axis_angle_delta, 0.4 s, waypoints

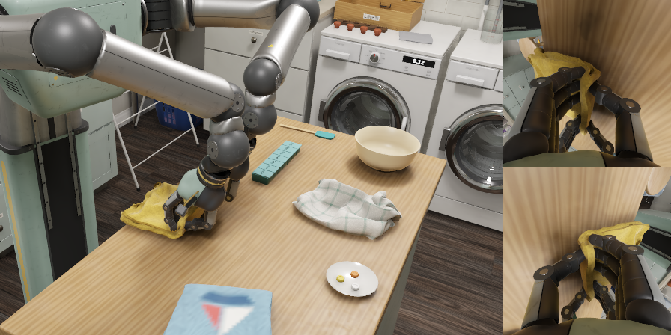R 441 -7 40, -43 -5 -90, -84 -33 42, 7, tips 0 -10 143, 23 11 145, 0 14 146, -23 11 145. L 402 95 38, -37 -23 -90, 86 29 -43, 7, tips 0 10 143, 23 -12 145, 0 -14 146, -23 -11 146. Base. Camera 1120 -639 708, -55 67 -50, 75 65 6

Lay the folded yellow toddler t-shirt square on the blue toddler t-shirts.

right position: 0.3 0.0 3.9; rotation: 0.30 -0.95 -0.07 5.0; gripper: 0.0; thumb: 0.0 0.4 -0.2; index: 0.0 -0.1 0.0; middle: 0.0 -0.6 -0.2; ring: 0.0 -0.2 -0.1
left position: 0.4 0.0 3.8; rotation: 0.35 -0.93 0.08 5.3; gripper: 0.0; thumb: 0.0 -0.4 -0.2; index: 0.0 0.3 0.0; middle: 0.0 0.4 -0.1; ring: 0.0 0.2 -0.1
base: 0.0 0.0 0.0
